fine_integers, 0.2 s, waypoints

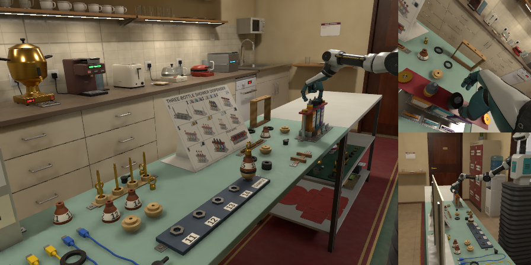R 587 -525 170, 0 0 -100, 100 -6 0, 46, tips 6 17 124, 24 77 125, 6 78 125, -10 40 66, -21 39 60. Base. Camera 117 958 459, 60 -74 -29, -78 -62 -3
58712,-52491,16957,22848,21550,-77,4582,649,1656,12372,2362,7709,12548,595,7766,12511,-985,4019,6615,-2149,3910,5969,0,0,0

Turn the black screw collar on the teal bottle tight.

59061,-50474,16856,22784,21523,-139,5097,1576,1129,12471,2408,7795,12542,691,7828,12494,-999,4018,6542,-2132,3907,5950,-19,35,11
